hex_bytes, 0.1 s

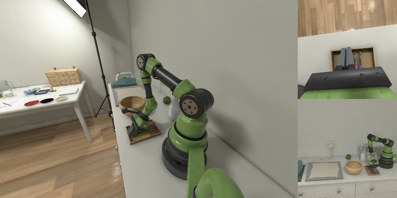R -91 402 368, -58 77 -28, -44 0 90, 2. Camera 433, 0 48 88, 100 0 0

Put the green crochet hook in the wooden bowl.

88582275D7EC801815FEB
